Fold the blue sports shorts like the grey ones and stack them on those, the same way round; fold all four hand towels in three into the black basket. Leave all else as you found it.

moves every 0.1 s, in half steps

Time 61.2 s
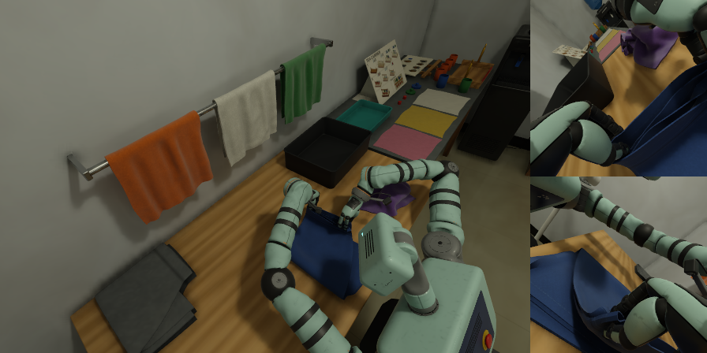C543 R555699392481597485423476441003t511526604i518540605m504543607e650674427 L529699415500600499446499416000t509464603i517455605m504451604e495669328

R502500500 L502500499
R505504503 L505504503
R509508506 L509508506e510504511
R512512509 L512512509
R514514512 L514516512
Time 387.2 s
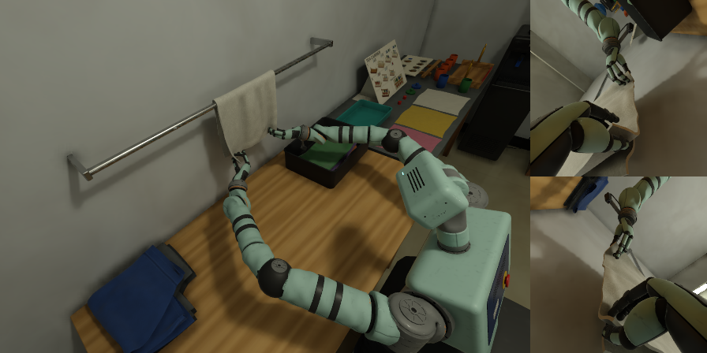C543 R495651484413491548458464417014t512526604i518549605m503556605e612655455 L458653441443491582422536450018t513459604i518413605m504444605e495656326

Ri500494500m500495500 Lm500505500
Ri500494500m500494500 Lm500506500
Ri500493499m500494500 Lm500506500
Ri500494498m500494499 Lm500507499
Rm500494500 Lm500508499
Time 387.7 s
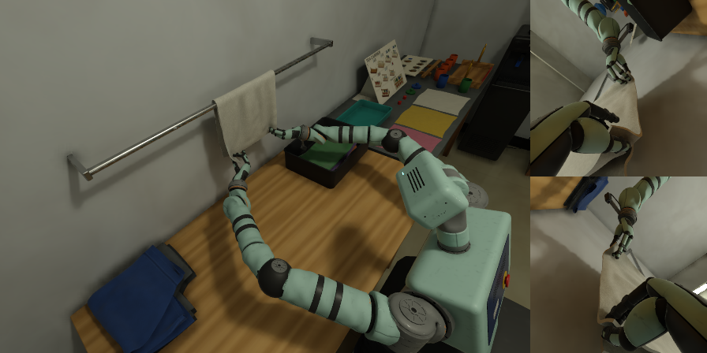C543 R495651484413491548458464417006t512525604i518539605m503547605e612655455 L458653441443491582422536450017t513461605i518413605m503450607e495656326

Rm500495500 Lm500508499
Rm500495500 Lt501490496i500505501m500505497
Rm500494500 Lt503478491i500513503m501509495
Rt501508499i499495498m500497499 Lt504468484i500521503m501512493
Rt502520494i498488494m501495496 Lt504470483i499518502m501514493
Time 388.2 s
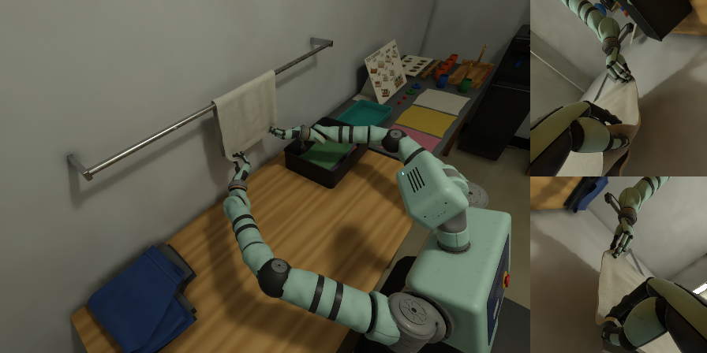C543 R495651484413491548458464417001t512525604i518538604m503540606e612655455 L458653441443491582422536450000t516451602i518425608m503451606e495656326

Rt504530487i496482489m501492493 Lt501478486i499512500
Rt504530486i496481489m501491495 Lt500485490
Rm500493496 Lm501506497
Lt500489492
Rm500492495
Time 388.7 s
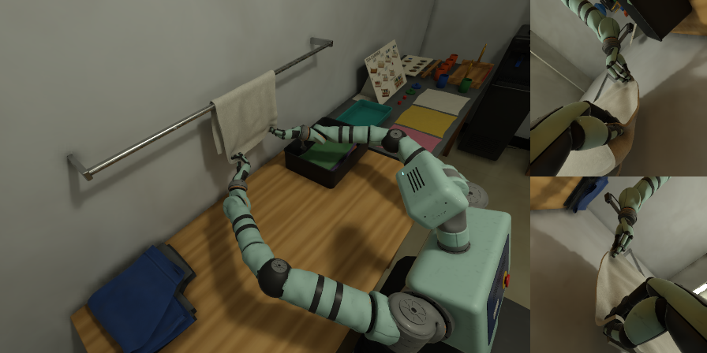C543 R495651484413491548458464417000t512529604i518537604m505538604e612655455 L458653441443491582422536450000t517442597i517429608m503461602e495656326

hold
hold
Rt504529486
hold
hold
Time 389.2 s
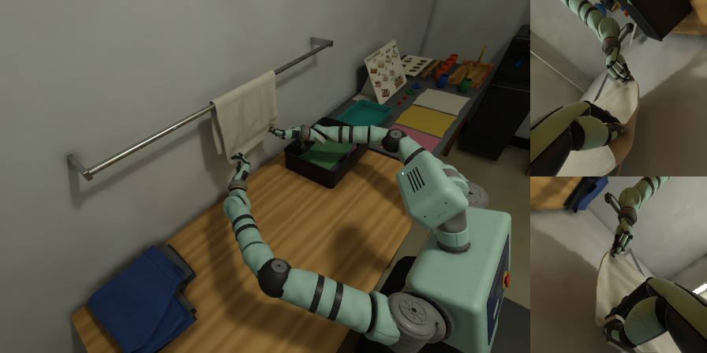C543 R495651484413491548458464417000t512529604i518537604m504538604e612655455 L458653441443491582422536450000t517442597i517429608m503461602e495656326

hold
hold
hold
hold
R506496493498502501500 L505494495500500498500
R509494490 L508492494503498497500
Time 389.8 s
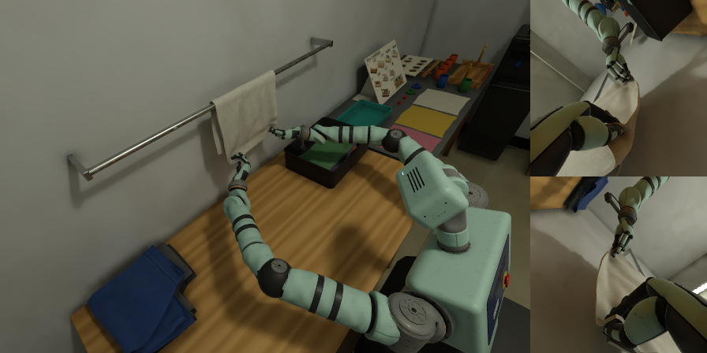C543 R495651484413491549457463418000t512529604i518537604m504538604e612655455 L458653441443491582422537450000t517442597i517429608m503461602e495656326

R509490488495504503500 L512490493503496495500
R510490484493504504500 L513488491504496493500
R515488483490504506500 L515486491506496493500
R515488483490506506500 L517486490506494491500
R515488483491506504500 L517488490506494491500
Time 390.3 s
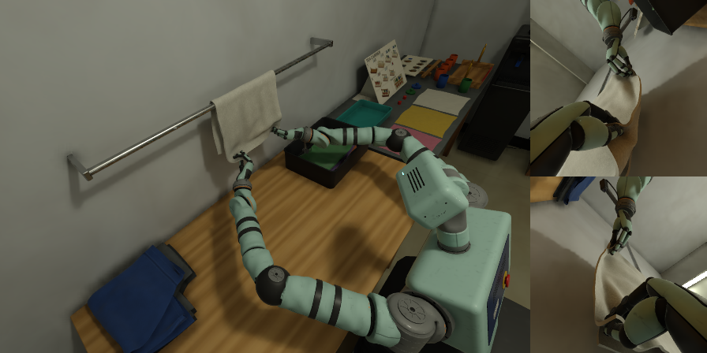C543 R498649481416491554455456422000t512529604i518537604m504538604e617657458 L461651439439492579427544448000t517442597i517429608m503461602e494658321

R515490481493504504500 L515488489506496491500
R513488481492504506500 L515486489506496493500
R513490483493504504500 L515488491506494493500
R510492486495504503500 L512488493505496495500
R507492489495502503500 L510492494503498497500
